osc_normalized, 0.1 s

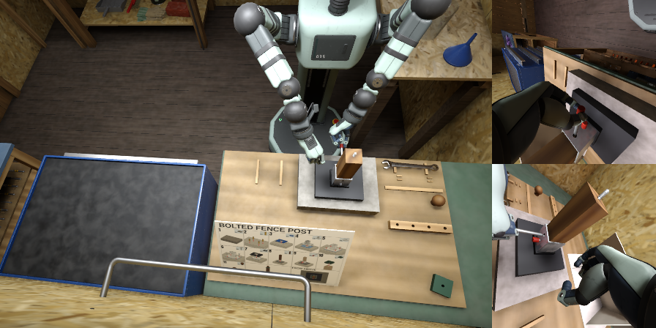R 543 -60 227, 0 0 -100, 77 64 0, 20, tips 14 17 90, 14 62 92, 5 36 62, -8 34 56. L 462 54 163, 55 29 -78, 1 94 35, 3, tips 13 -27 105, 13 -49 105, 6 -38 53, -8 -36 47. Base. Camera 957 -166 1136, -37 -12 -92, -10 99 -9

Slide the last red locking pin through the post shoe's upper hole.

[0.000, 0.000, 0.000, 0.000, 0.000, 0.000, 0.51, 0.000, 0.000, 0.000, 0.000, 0.000, 0.000, 0.000, 0.000, 0.000, 0.000, 0.000, 0.000, 0.016, 0.000, 0.001, 0.000, 0.000, 0.000, 1.00, 0.000, 0.000, 0.000, 0.000, 0.000, 0.000, 0.000, 0.000, 0.000, 0.000, 0.000, 0.000, 0.000, 0.000, 0.000]
